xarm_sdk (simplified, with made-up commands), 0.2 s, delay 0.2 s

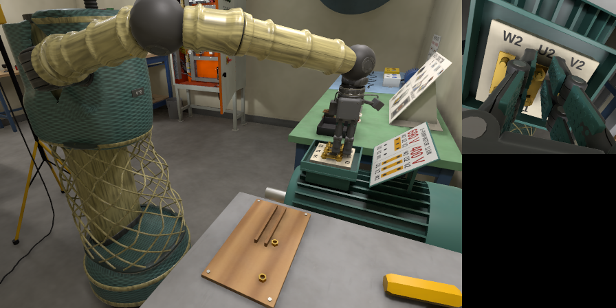R 944 29 90, 0 0 -100, 6 -100 0, 17. Base. Camera 978 -737 420, -42 79 -44, 89 45 -3
arm.set_servo_cartesian([943.8, 29.3, 89.8, 179.7, -0.2, 3.6])
arm.set_gripper_position(129)
base.move(0.0, 0.0, 0.0)

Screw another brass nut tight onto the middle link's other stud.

arm.set_servo_cartesian([943.9, 28.3, 88.6, 179.6, 0.2, 51.8])
